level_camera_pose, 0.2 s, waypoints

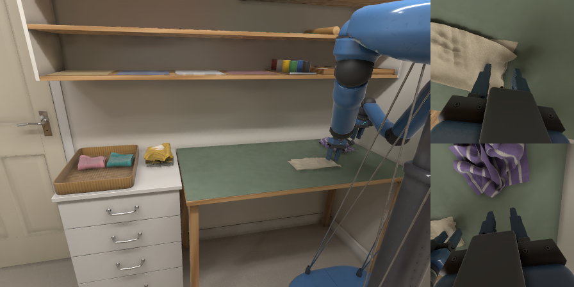R 893 498 1444, -3 99 14, 98 0 20, 31. L 709 594 1325, -11 99 -2, 98 11 19, 44. Base. Camera 620, 1 36 93, 100 -2 0
R723625611497599514598500520031 L677648581489599498598511519044 B500500500

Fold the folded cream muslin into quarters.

R723624611497599514598500521031 L676651581490599498598510519044
